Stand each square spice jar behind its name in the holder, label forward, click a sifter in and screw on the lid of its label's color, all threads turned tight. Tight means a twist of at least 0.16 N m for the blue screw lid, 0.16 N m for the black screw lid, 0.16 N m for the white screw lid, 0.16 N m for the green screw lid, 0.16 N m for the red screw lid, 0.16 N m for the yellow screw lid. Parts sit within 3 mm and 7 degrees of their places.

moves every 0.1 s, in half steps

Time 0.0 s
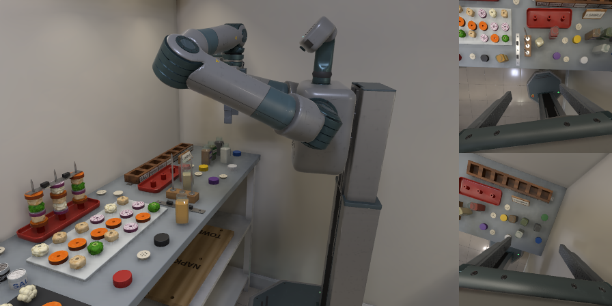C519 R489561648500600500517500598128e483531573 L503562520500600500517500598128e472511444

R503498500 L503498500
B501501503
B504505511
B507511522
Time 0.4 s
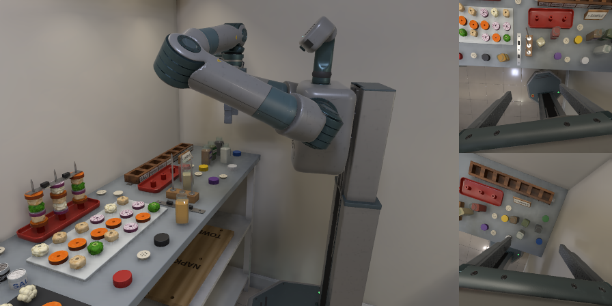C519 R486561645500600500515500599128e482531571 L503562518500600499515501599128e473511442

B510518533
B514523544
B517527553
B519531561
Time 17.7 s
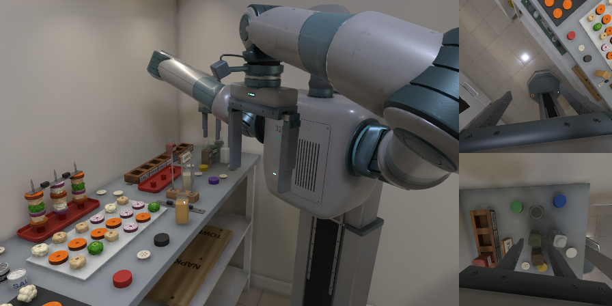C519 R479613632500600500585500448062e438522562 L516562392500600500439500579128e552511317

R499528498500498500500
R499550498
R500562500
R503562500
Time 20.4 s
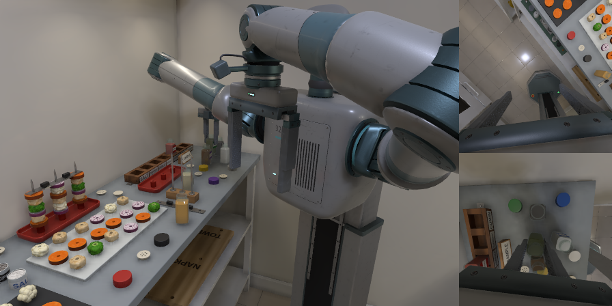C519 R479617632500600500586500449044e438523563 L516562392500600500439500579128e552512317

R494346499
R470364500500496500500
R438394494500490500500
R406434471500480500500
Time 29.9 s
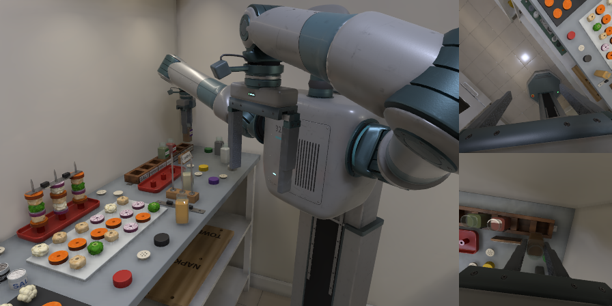C519 R445613657501600499535500594044e447528575 L516562392500600500439500579128e552512317

R469532546
R484524522
hold
hold
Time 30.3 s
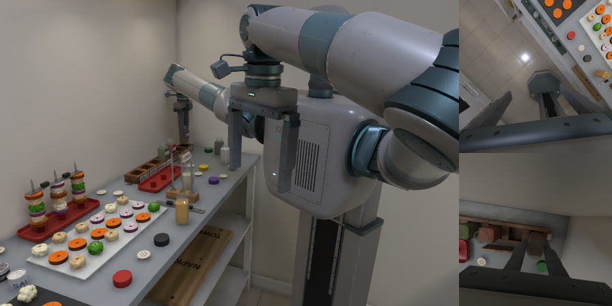C519 R440617663500600500535500594044e450535580 L516562392500600500439500579128e552512317

hold
hold
hold
hold
R504512499
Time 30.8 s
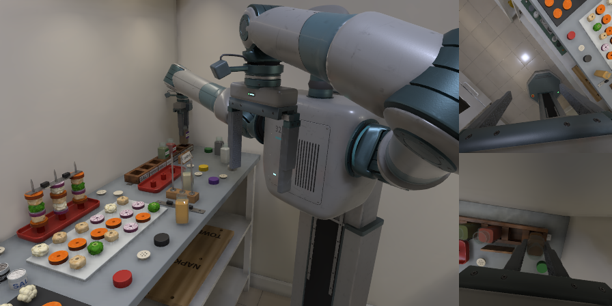C519 R440617663500600500535500594044e450535580 L516562392500600500439500579128e552512317

R504526499
R504538499
R503542500
R503536500
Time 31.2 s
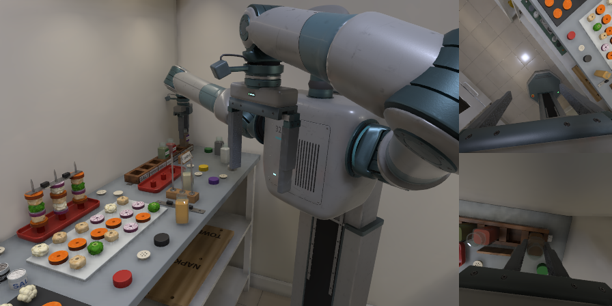C519 R440623663500600500535500594044e450537580 L516562392500600500439500579128e552512317

R503528500
hold
hold
R502500499
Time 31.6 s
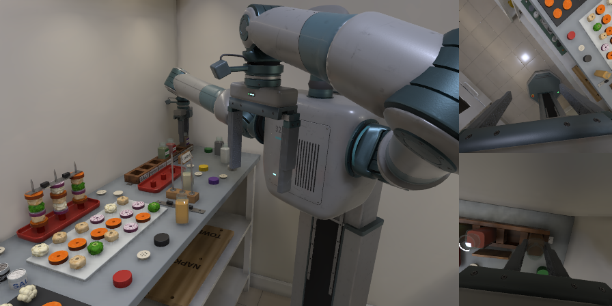C519 R440626663500600500535500594044e450539581 L516562392500600500439500579128e552512317

hold
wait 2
R502500499498500501510
R503500500498500501509
hold
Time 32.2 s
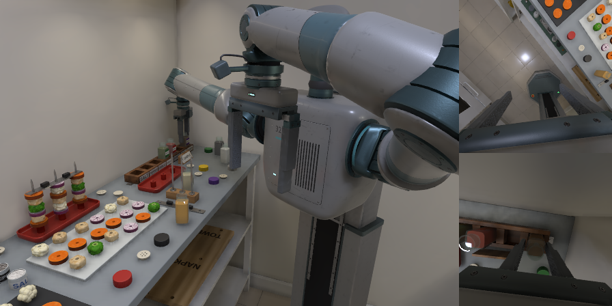C519 R440627663500600500535500594053e450540581 L516562392500600500439500579128e552512317

hold
R503486498
R504466499
R515440496
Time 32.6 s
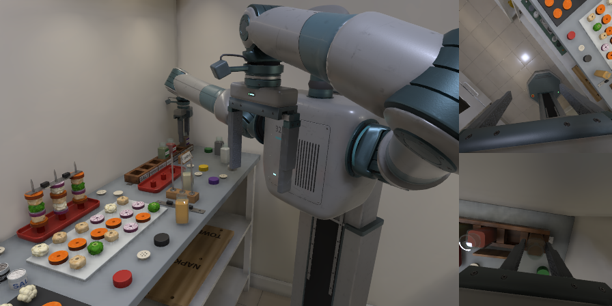C519 R440625663500600500535500594053e450539581 L516562392500600500439500579128e552512317

R534416489
R565412476500500500503e488434471
R592422459e484424462
R616446445500502500506e486424461
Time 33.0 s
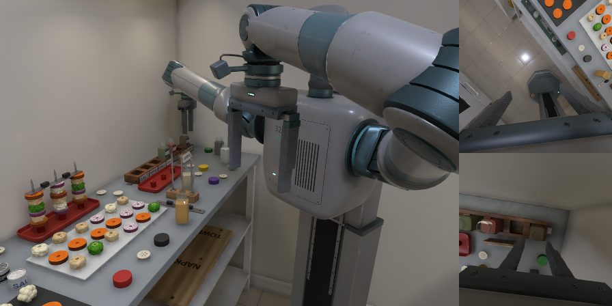C519 R448613660499600500534500594056e448530577 L516562392500600500439500579128e552512317

R633466438e488436464
R640484440
R644496449e496490491
R638504467e502516509
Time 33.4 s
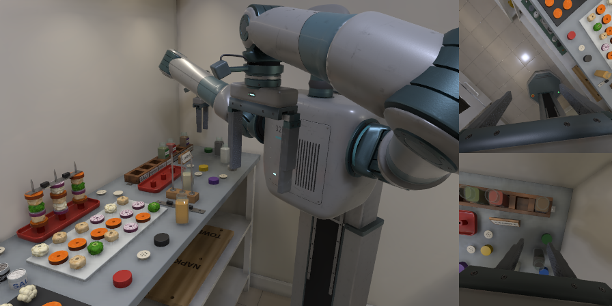C519 R469609652499600500535500594062e447521573 L516562392500600500439500579128e552511317

R626510485
R602516499
R572522506
R545520506e507536520
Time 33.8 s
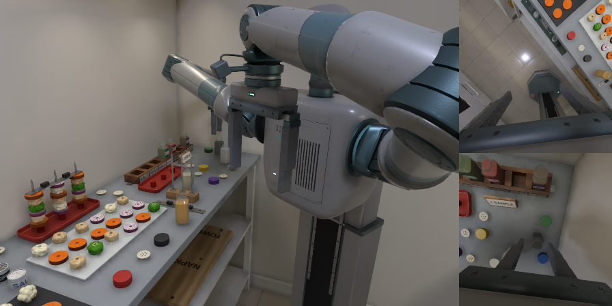C519 R486611650499600500535500594062e449526577 L516562392500600500439500579128e552511317

hold
hold
hold
hold
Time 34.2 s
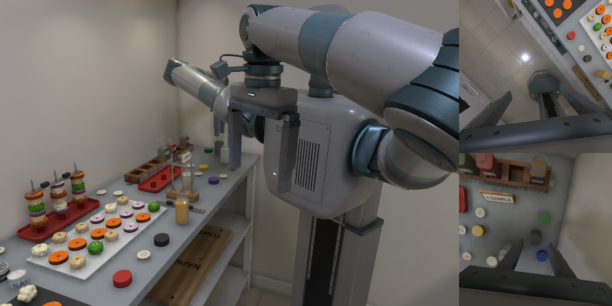C519 R488613651500600500535500594062e449529578 L516562392500600500439500579128e552512317

hold
R503514500
R503530500
R503552500
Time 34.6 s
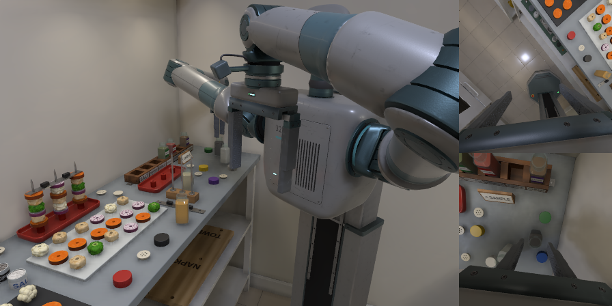C519 R488616651500600500535500594062e449530578 L516562392500600500439500579128e552511317

R503562500
R502562499
R502552499
R502538499
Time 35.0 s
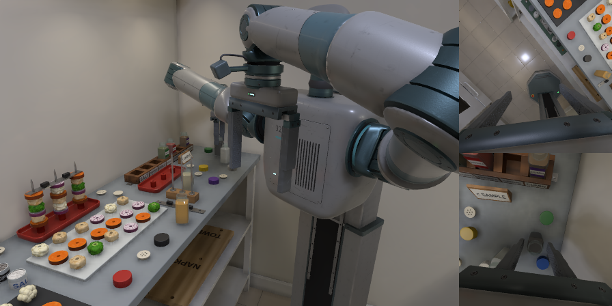C519 R488625651500600500535500594062e450533580 L516562392500600500439500579128e552511317

R504528499
hold
hold
hold
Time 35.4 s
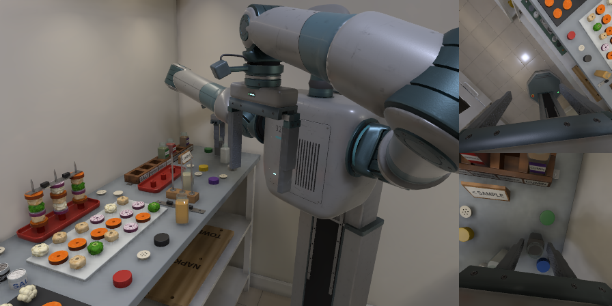C519 R488628651500600500535500594062e450535580 L516562392500600500439500579128e552512317

R502498499500498500477
hold
hold
R503498500500500500492
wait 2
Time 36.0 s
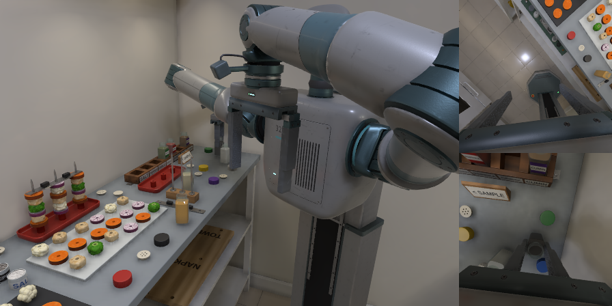C519 R488628651500600500535500594044e450535580 L516562392500600500439500579128e552512317

R498478494
R488456487
R464430465
R438418441
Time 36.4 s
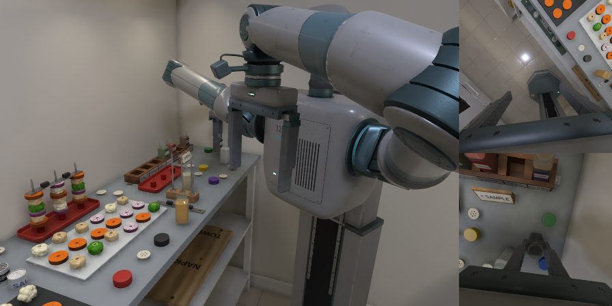C519 R485622648500600500535500594044e449531578 L516562392500600500439500579128e552512317

R413418420
R398428407e449406396
R389440398e448418387
R385452396e450428383
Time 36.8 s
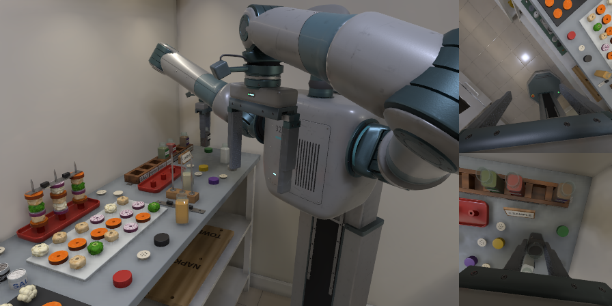C519 R469611634500600501535499594044e441516562 L516562392500600500439500579128e552512317

R384458395
R382464393
R381468392
R380470390
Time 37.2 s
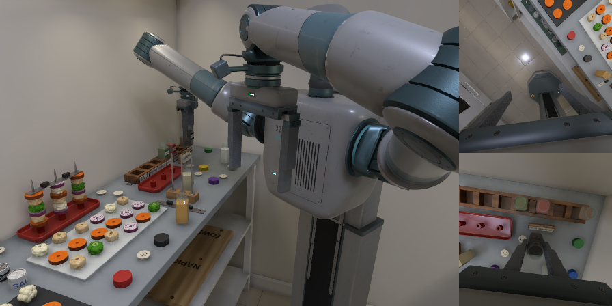C519 R450605617500600500535500594044e433508542 L516562392500600500439500579128e552511317

R380474390e464480375
R380476390e469486378
R381478392e473492380
R381484392e475502384
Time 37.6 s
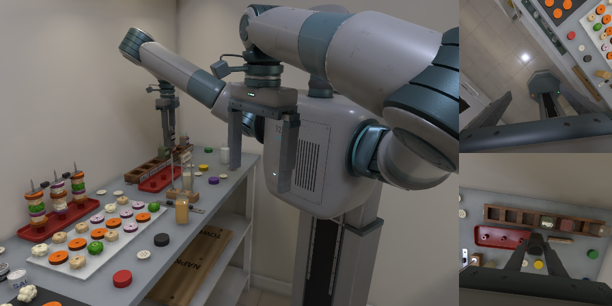C519 R430602599500600500535500594044e427505523 L516562392500600500439500579128e552511317

R385502394e476514391
R392526399e475526404
R413554418
R438572441
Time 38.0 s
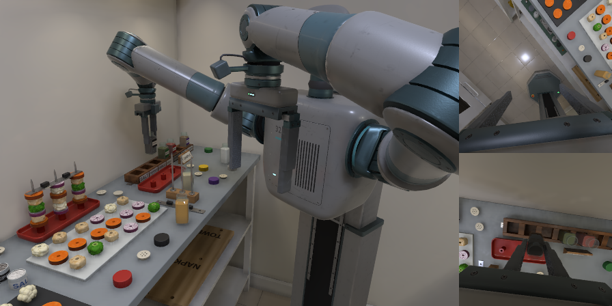C519 R414607584501600500535500594044e423508507 L516562392500600500439500579128e552511317

R466574468
R485560484
R498536494
R502516496
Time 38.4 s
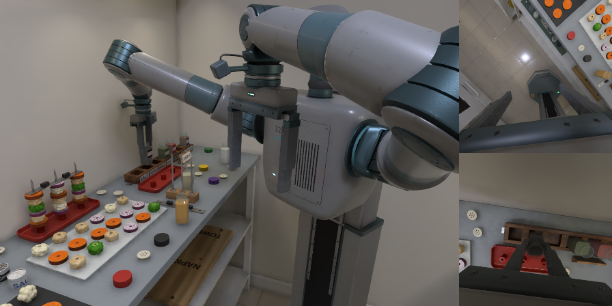C519 R410617581500600500535500594044e421514505 L516562392500600500439500579128e552511317

hold
hold
hold
hold
R503512500
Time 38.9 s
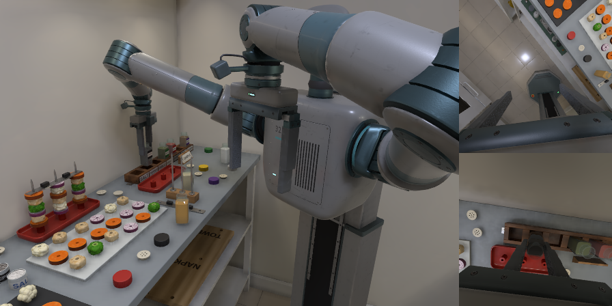C519 R410617581500600500535500594044e421514505 L516562392500600500439500579128e552511317

R503526500
R503540500
R503544500
R503538500e494516509
